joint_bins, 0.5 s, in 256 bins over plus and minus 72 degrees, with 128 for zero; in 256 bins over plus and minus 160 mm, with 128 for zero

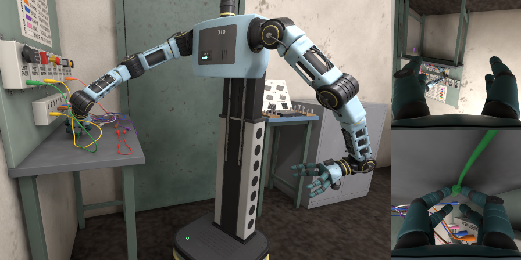R joints 62 35 -90 53 40 -91 38, 525 -461 846, -9 -74 -67, 99 -13 1, 13, tips 18 -14 130, 19 15 130, -19 14 129, -19 -14 129. L joints -14 50 -118 42 67 98 -97, 3 365 724, 64 -67 -39, 68 72 -12, 112, tips 19 66 131, 19 -66 131, -19 -66 131, -19 66 131. Torso joints 761. Base. Camera 844 626 1101, -69 -69 -24, -71 70 2

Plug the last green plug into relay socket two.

127 126 128 124 128 130 128 0 128 130 128 128 127 128 128 127 128 128 129 128 128 128 128 129 128 128 128 255 128 128 128 128 128 128 128 128 128 128 128 128 128 128 128 128
